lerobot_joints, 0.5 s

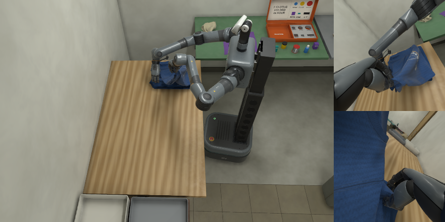R joints 67 22 -57 52 100 -67 -64, 652 0 59, 0 1 -100, -7 100 1, 21, tips 17 29 124, 25 68 126, 6 63 125, -14 61 121. L joints 74 84 -58 136 92 -59 22, 474 99 294, -3 5 -100, -63 78 6, 0, tips 18 -46 123, 25 -62 122, 6 -55 127, -13 -54 121. Torso joints 658. Base. Camera 167 1461 1758, 16 -56 -81, -97 -22 -5
{"right_j1.pos": 66.6, "right_j2.pos": 22.5, "right_j3.pos": -57.3, "right_j4.pos": 52.1, "right_j5.pos": 99.7, "right_j6.pos": -67.2, "right_j7.pos": -64.0, "right_grip.pos": 21, "right_thumb_x.pos": 16.9, "right_thumb_y.pos": 28.8, "right_thumb_z.pos": 124.0, "right_index_x.pos": 25.4, "right_index_y.pos": 68.4, "right_index_z.pos": 125.6, "right_middle_x.pos": 5.6, "right_middle_y.pos": 63.3, "right_middle_z.pos": 125.0, "right_ring_x.pos": -13.8, "right_ring_y.pos": 61.0, "right_ring_z.pos": 120.8, "left_j1.pos": 74.0, "left_j2.pos": 83.9, "left_j3.pos": -57.6, "left_j4.pos": 136.0, "left_j5.pos": 92.5, "left_j6.pos": -58.9, "left_j7.pos": 21.6, "left_grip.pos": 0, "left_thumb_x.pos": 18.3, "left_thumb_y.pos": -46.2, "left_thumb_z.pos": 122.8, "left_index_x.pos": 24.9, "left_index_y.pos": -61.8, "left_index_z.pos": 122.5, "left_middle_x.pos": 5.6, "left_middle_y.pos": -54.9, "left_middle_z.pos": 126.8, "left_ring_x.pos": -13.2, "left_ring_y.pos": -53.6, "left_ring_z.pos": 121.2, "t1.pos": 658.5, "forward.pos": 0.0, "left.pos": 0.0, "turn_left.pos": 0.0}

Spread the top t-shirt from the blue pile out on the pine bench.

{"right_j1.pos": 66.6, "right_j2.pos": 22.3, "right_j3.pos": -57.4, "right_j4.pos": 51.5, "right_j5.pos": 99.5, "right_j6.pos": -67.3, "right_j7.pos": -64.2, "right_grip.pos": 0, "right_thumb_x.pos": 16.9, "right_thumb_y.pos": 39.9, "right_thumb_z.pos": 123.3, "right_index_x.pos": 24.0, "right_index_y.pos": 55.3, "right_index_z.pos": 124.4, "right_middle_x.pos": 5.6, "right_middle_y.pos": 52.5, "right_middle_z.pos": 124.2, "right_ring_x.pos": -13.4, "right_ring_y.pos": 51.5, "right_ring_z.pos": 120.9, "left_j1.pos": 74.0, "left_j2.pos": 83.7, "left_j3.pos": -57.7, "left_j4.pos": 135.8, "left_j5.pos": 92.5, "left_j6.pos": -59.0, "left_j7.pos": 21.6, "left_grip.pos": 0, "left_thumb_x.pos": 20.6, "left_thumb_y.pos": -71.5, "left_thumb_z.pos": 109.7, "left_index_x.pos": 24.7, "left_index_y.pos": -54.5, "left_index_z.pos": 120.0, "left_middle_x.pos": 5.6, "left_middle_y.pos": -40.7, "left_middle_z.pos": 120.0, "left_ring_x.pos": -13.2, "left_ring_y.pos": -53.6, "left_ring_z.pos": 121.2, "t1.pos": 658.3, "forward.pos": 0.0, "left.pos": 0.0, "turn_left.pos": 0.0}
